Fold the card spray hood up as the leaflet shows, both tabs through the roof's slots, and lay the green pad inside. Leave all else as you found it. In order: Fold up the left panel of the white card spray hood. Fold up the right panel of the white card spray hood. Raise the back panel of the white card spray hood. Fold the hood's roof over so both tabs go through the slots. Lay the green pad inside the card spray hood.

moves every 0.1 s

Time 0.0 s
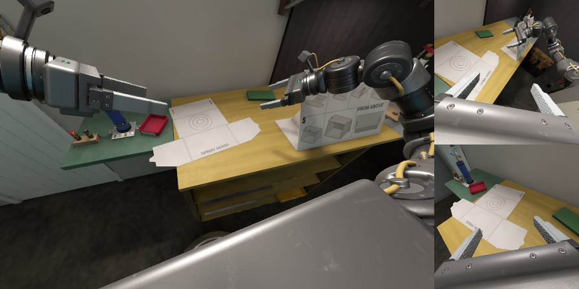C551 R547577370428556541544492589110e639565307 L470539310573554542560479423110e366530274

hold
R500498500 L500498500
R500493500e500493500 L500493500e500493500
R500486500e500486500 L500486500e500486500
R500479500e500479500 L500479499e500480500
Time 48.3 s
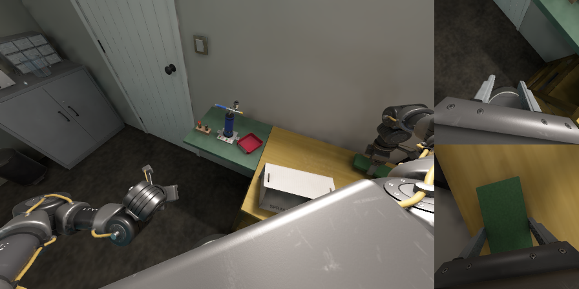C551 R687653339528595485441504420088e642560303 L452639302493590543599500516050e386603273

R448494526499484501500
R448495527499484501500
R448495527499483501500
R448494527499483500500
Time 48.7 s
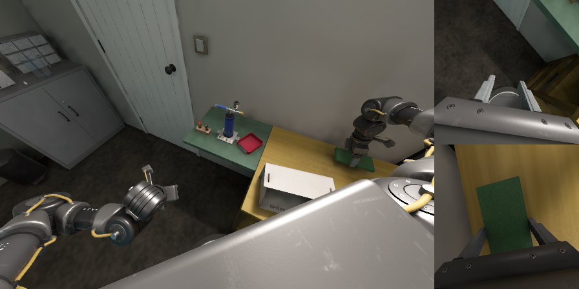C551 R667651350530595490460503408088e642558303 L452639302493590543599500516050e386603273

R448494527499483500500
R448494527499483501500
R447495527499483501500
R447495527499483501500e483503523
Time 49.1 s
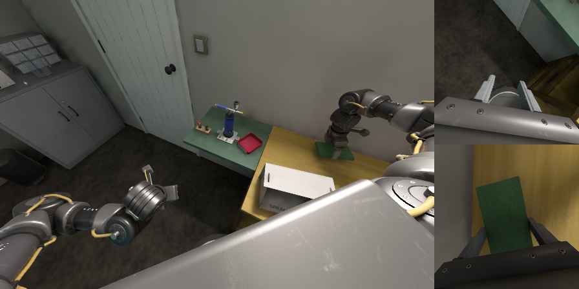C551 R649649360531595496481502402088e637560310 L452639302493590543599500516050e386603273

R448494526499484500500e479497528
R449494526499484500500e477491529
R451494525499484500500e476489528
R456495522499486501500e477488525
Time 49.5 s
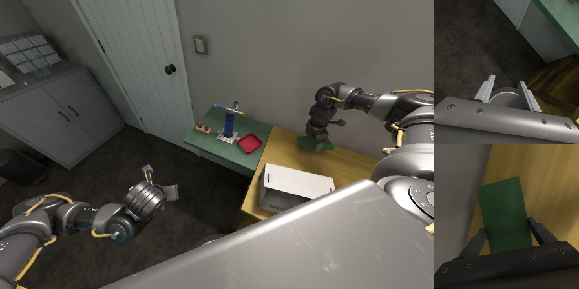C551 R626646372531595502506500400088e629558321 L452639302493590543599500516050e387603273

R467496517500490501500e482488519
R480497510500493500500e488490512
R491498505e493495507
R497499501
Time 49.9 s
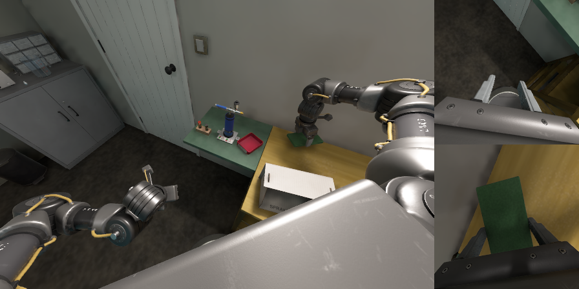C551 R616645377531595506517500401088e623554327 L452639302493590543599500516050e387603273

hold
hold
hold
B497500500
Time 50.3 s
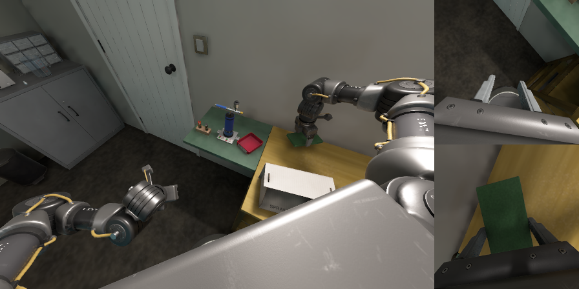C551 R616645377531595505517500401088e623553327 L452639302493590543599500516050e386603273

B489500500
B477500500
B465500500
B454500500
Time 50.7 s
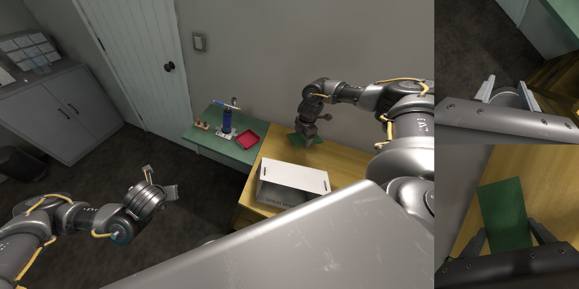C552 R616645376531595505517500401088e622553328 L452639302493590543599500516050e386603274

B445500500
B437500500
B433500500
B430500500
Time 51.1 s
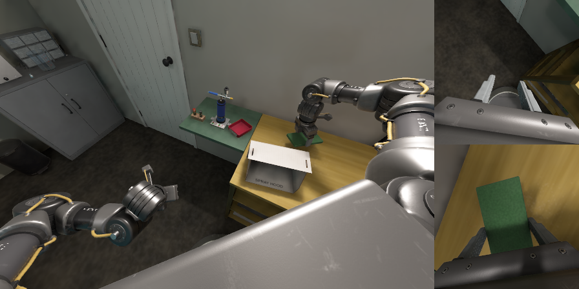C551 R616645377531595505517500401088e623553327 L452639302493590543599500516050e387603273

B430500499
B433500499
B438500499
B444500500
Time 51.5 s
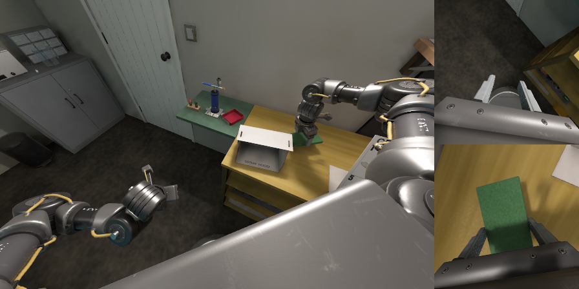C551 R616645377531595506517500401088e622554331 L452639302493590543599500516050e385603276

L499501502 B452500500
B462500500
B474500500
B487500500
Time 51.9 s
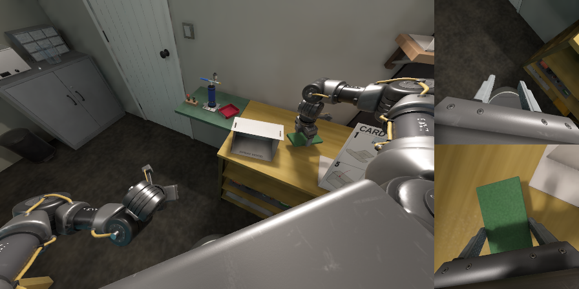C551 R616645377531595506517501401088e623554328 L452638303493590544599500516050e386603274

hold
hold
hold
hold
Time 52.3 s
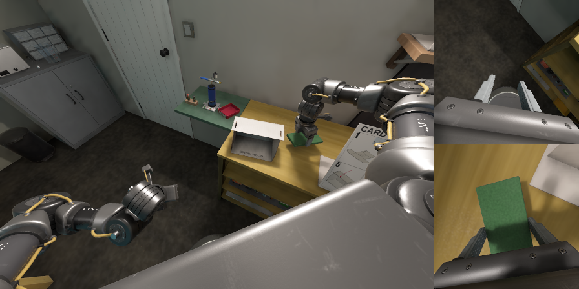C552 R616645376531595505517500401088e623553326 L452639302493590543599500516050e387603272

hold
hold
hold
R497500495500499500500
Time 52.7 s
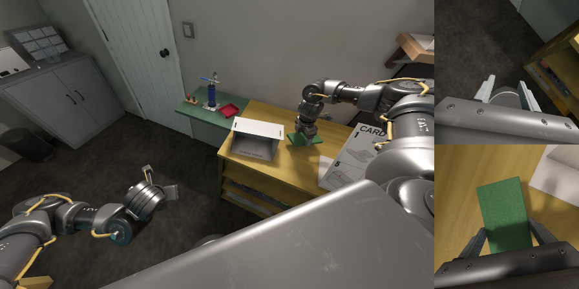C551 R616645377531595505517500401088e623553327 L452639302493590543599500516050e386603273

R494498487500498500500e506492495
R489496473500495500500e510487492
R484495462500494500500e514488488
R480495453500492500500e515491486 Le500501501
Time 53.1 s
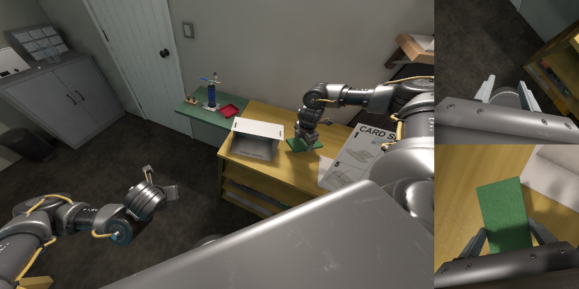C551 R611644365530595508523501403088e626550324 L452639302493590543599500516050e386603273

R478494450499491500500e513491487 Le499500501
R476494449499491500500e508495491
R474495450499493500500e502497497 Le499500500
R468496454e489494510
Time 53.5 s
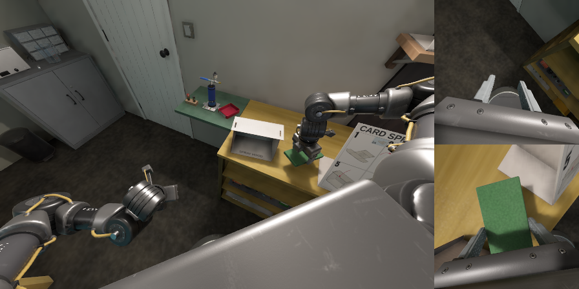C551 R601642345529595511534500406088e630548320 L452639302493590543599500516050e386603273

R462497460499498501500e473489525
R456499466499501500500e457485538
R451500472499503500500e441485545
R447502478500505500500e428488547
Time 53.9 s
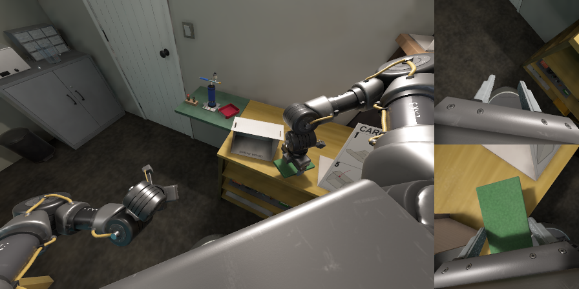C551 R583641333529595510533500405088e615543334 L452639302493590543599500516050e386603273

R446504485500507500500e426496540
R444506492499508500500e426502532
R444508498499508500500e432505524
R445510504500508500500e437507517
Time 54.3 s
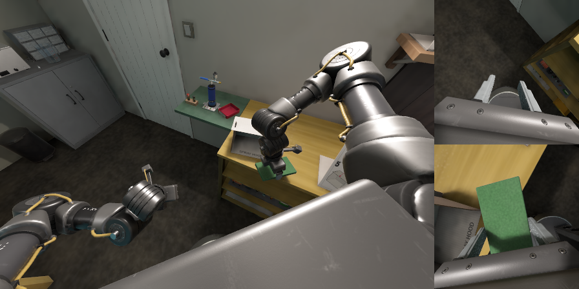C551 R564643330530595507524500403088e586542347 L452638302493590543599500516050e387603273

R447512507500508501500e446508511
R453514516500507501500
R461517525500506501500
R472521533500505500500
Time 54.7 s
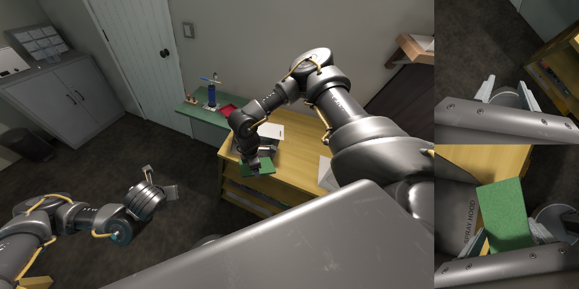C551 R544650338531595504512500401088e568546351 L452639302493590543599500516050e387603273

R481521538500503500500
R489519536
R493516531
R497513520
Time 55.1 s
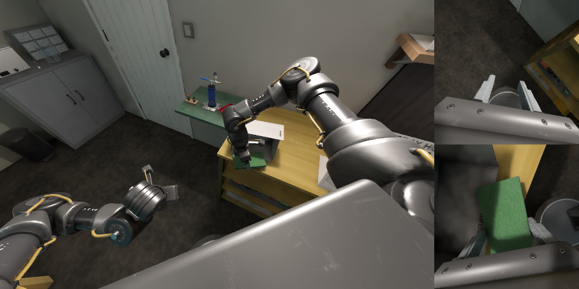C551 R539658351531595503511499401088e563552351 L452639302493590543599500516050e386603273

R500510510501500501514
R501506503
hold
R500500500
hold
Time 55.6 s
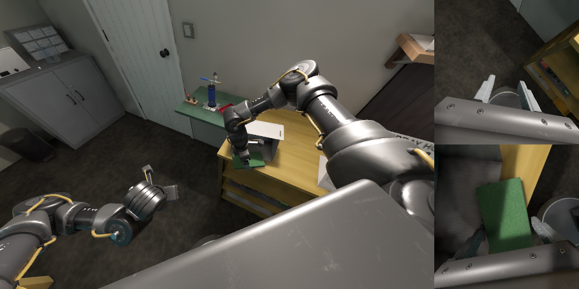C551 R539660352530595503510500401102e563554351 L452639302493590543599500516050e386603273

hold
R500499500500499500500
R500493500500496501500
R500488499499493502497e504487501
R500487493499488502500
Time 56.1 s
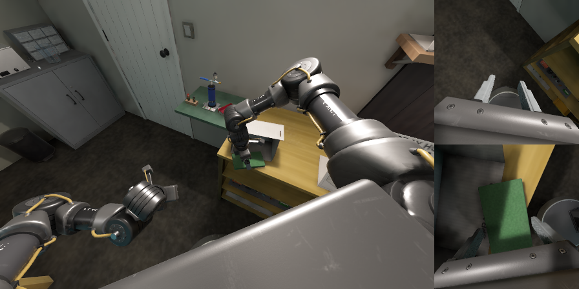C551 R539658352529595504514500401102e564552351 L452639302493590543599500516050e387603273

R501489486500484501500
R501493478500482500497
R501497473500481499497
R500500470500480499497
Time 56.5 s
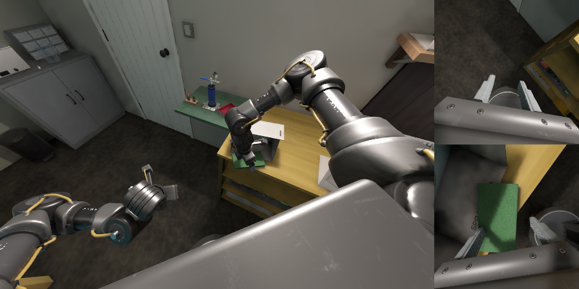C551 R539654345527596511538500408096e564548351 L452638302493590543599500516050e386603273

R500500471501480499497
R500500472501480499497
R500501473500481499497
R500504479499481499497
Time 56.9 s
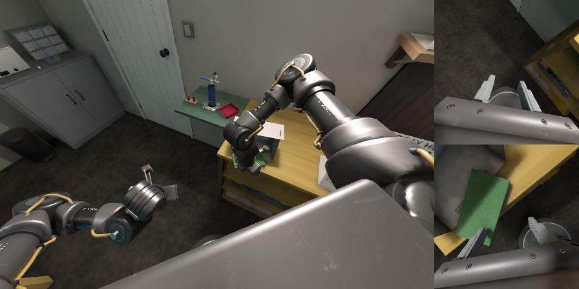C551 R539654334524595519562500422090e558551351 L452638302493590543599500516050e387603273

R499507486499481500497e490508499
R498509492499480501497
R498510496499481501497
R500509501499482501497
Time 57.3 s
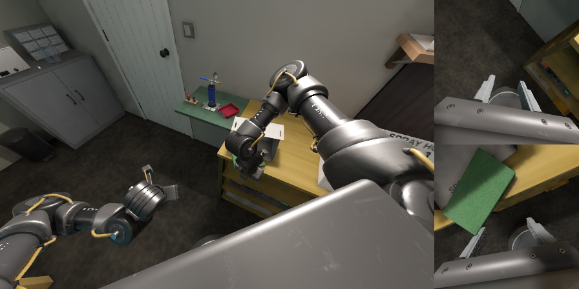C551 R538658329517596523581500441084e557555351 L452639302493590543599500516050e387603273

R501506508500484500497
R504503516501486500497
R505501523503487499497
R507500527504488499497
